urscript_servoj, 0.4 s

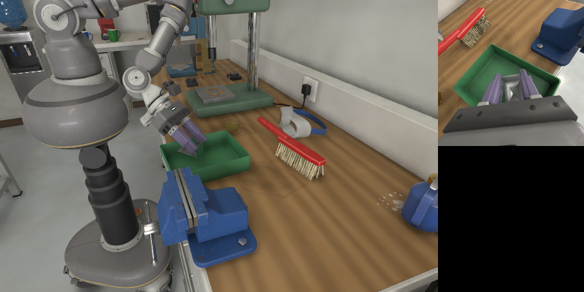R joints 6 73 -47 136 163 70 51, 325 -349 86, 54 -51 -67, -69 -73 1, 39. Torso joints 204. Camera 204 -945 444, 25 82 -52, 95 -31 -3
servoj([0.1063, 1.2823, -0.8131, 2.3800, 2.8414, 1.2230, 0.8960])
rq_move(149)
set_torso([0.204])

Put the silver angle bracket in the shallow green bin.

servoj([0.1830, 1.4131, -0.7930, 2.2828, 2.7505, 1.3757, 0.8067])
rq_move(176)
